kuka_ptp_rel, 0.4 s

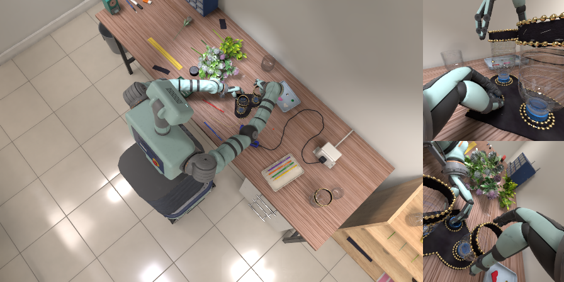R joints 74 15 -30 35 96 -82 -32, 648 -44 130, 0 0 -100, 31 95 0, 81, tips 12 -10 103, 18 88 105, 3 89 105. L joints 39 23 -41 73 58 -24 41, 580 15 25, 7 -71 -71, -98 9 -19, 4, tips 12 -31 104, 17 -48 106, 3 -48 105. Torso joints 241. Base. Camera -136 -498 1753, 22 24 -95, 75 -66 1

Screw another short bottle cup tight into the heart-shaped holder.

R: PTP_REL {A1 0.27, A2 -0.11, A3 -0.06, A4 -0.42, A5 -0.12, A6 0.05, A7 0.03}
R: GRIP(77.7)
R: SET_thumb({thumb_x -0.2, thumb_y 4.4, thumb_z 1.3})
R: SET_index({index_x 0.0, index_y -6.3, index_z 1.1})
R: SET_middle({middle_x 1.0, middle_y -5.2, middle_z 0.0})
L: GRIP(5.0)
